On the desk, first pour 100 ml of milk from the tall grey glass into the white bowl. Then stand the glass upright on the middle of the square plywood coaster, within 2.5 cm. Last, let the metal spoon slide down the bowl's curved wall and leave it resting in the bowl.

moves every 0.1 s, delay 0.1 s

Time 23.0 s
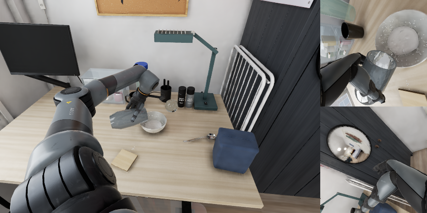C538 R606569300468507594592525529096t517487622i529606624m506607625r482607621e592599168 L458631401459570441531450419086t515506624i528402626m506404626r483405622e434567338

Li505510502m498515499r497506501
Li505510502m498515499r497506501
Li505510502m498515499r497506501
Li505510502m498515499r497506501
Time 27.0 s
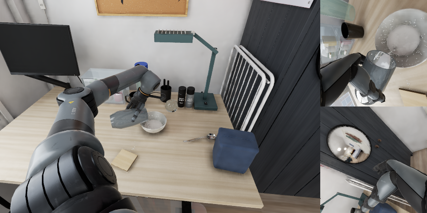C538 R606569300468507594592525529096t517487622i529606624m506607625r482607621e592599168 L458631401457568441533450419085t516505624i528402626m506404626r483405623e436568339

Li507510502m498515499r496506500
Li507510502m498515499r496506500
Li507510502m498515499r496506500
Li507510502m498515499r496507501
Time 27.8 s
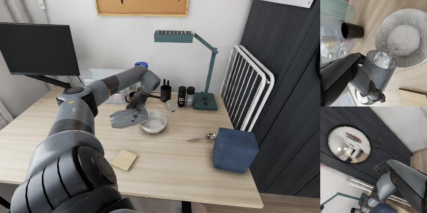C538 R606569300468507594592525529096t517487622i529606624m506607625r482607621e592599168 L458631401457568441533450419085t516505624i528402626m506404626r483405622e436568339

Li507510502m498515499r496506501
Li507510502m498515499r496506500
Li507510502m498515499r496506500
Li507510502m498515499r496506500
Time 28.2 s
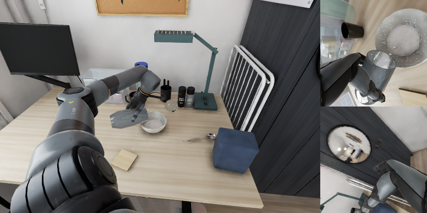C538 R606569300468507594592525529096t517487622i529606624m506607625r482607621e592599168 L458631401457568441533450419085t516505624i528402626m506404626r483405622e436568339

Li507510502m498515499r496507501
Li507510502m498515499r496507501
Li507510502m498515499r496507501
Li507510502m498515499r496506501
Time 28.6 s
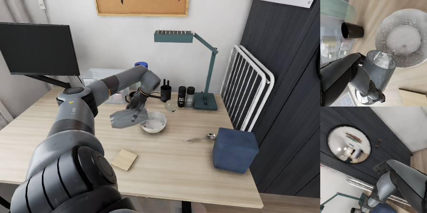C538 R606569300468507594592525529096t517487622i529606624m506607625r482607621e592599168 L458631401457568441533450419085t516505624i528402626m506404626r483405622e436568339

Li507510502m498515499r496506501
Li507510502m498515499r496506501
Li507510502m498515499r496506501
Li507510502m498515499r496506500
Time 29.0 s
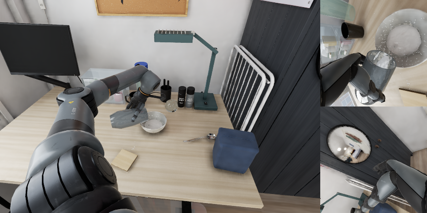C538 R606569300468507594592525529096t517487622i529606624m506607625r482607621e592599168 L458631401457568441533450419085t516504624i528402626m506404626r483405623e436568339

Li507510502m498515499r496506500
Li507510502m498515499r496506500
Li507510502m498515499r496507501
L500500499500500498500i507510502m498515499r496507501
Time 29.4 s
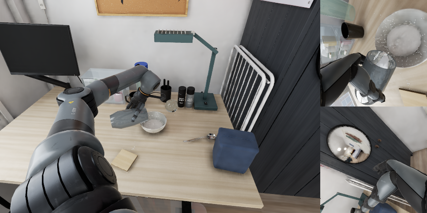C538 R606569300468507594592525529096t517487622i529606624m506607625r482607621e592599168 L458631401457568441533450419085t516505624i528402626m506404626r483405622e436568339

L499500499502500494500i507510502m498515499r496507501
L497500499504500489500t500476502i507510502m498515499r496506501
L495500498505500485500i507510502m498515499r496506501
L494500498506499483500i507510502m498515499r496506501
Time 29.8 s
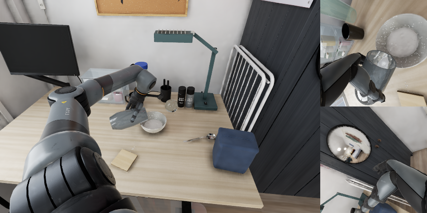C538 R606569300468507594592525530096t517487622i529606624m506607625r482607621e592599168 L457632401465575444526450417085t516504624i528402626m506404626r483405623e431566337

L494499498507499482500i507510502m498515499r496506500e471489483
L494497498507499481500i507510502m498515499r496506500
L494495498506499481500t500476503i507510502m498515499r496506500
L494493498506499482500i507510502m498515499r496507501
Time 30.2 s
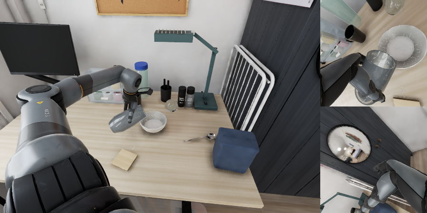C538 R606569300468507594592525530096t517487622i529606624m506607625r482607621e592599168 L456631400487587452513453412085t516504624i528402626m506404626r483405622e419561330

L494492498507499482500i507510502m498515499r496507501
L493489497507499482500i507510502m498515499r496507501e475513474
L492487497506499482500i507510502m498515499r496506501e477519472
L493487495507499482500i507510502m498515499r496506501
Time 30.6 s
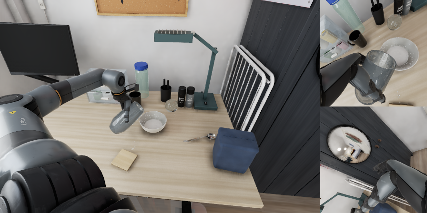C538 R606569300468507594592525530096t517487622i529606624m506607625r482607621e592599168 L455628400512591461502460408086t516506624i528402625m506404626r483405622e408561320

L493487493507497483500i507510502m498515499r496506501
L494488488508495484500i507510502m498515499r496506501
L495490483508493484500i507510502m498515499r496506500
L496493478508490485500t501475503i507510502m498515499r496506500
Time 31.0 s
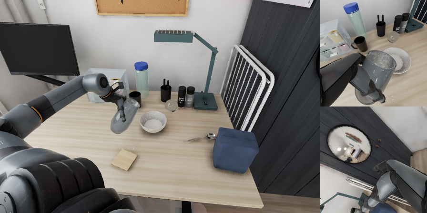C538 R606569300468507594592525530096t517487622i529606624m506607625r482607621e592599168 L453622396536589473498472404086t516505624i528402625m506404626r483405623e400570306

L496495475508488487500i507510502m498515499r496506500
L497497472508487489500i507510502m498515499r496507501
L499498470508486490500i507510502m498515499r496507501e497524447
L500498469508486490500i507510502m498515499r496507501e504530444
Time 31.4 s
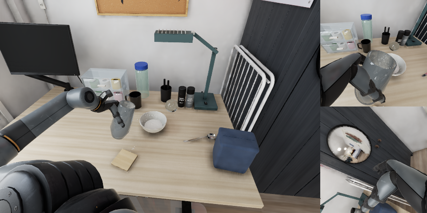C538 R606569300468507594592525530096t517487622i529606624m506607625r482607621e592599168 L452620386555583493511484402086t516506624i528402625m506404626r483405622e394577285

L500499469508486489500i507510502m498515499r496506501e512533443
L499499469507486490500i507510502m498515499r496506501e516526444
L499500469507486490500i507510502m498515499r496506501e515512445
L499500469507486490500i507510502m498515499r496506501e516504446
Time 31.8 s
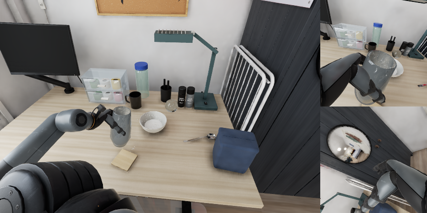C538 R606569300468507594592525529096t517487622i529606624m506607625r482607621e592599168 L452619374566573516530493405086t516506624i528402625m506404626r483405622e399590261

L500502469507486490500i507510502m498515499r496506501e522505446
L500508472506489492500i507510502m498515499r496506500e524505454
L500518477504493495500i507510502m498515499r496506500
L500521484i507510502m498515499r496506500
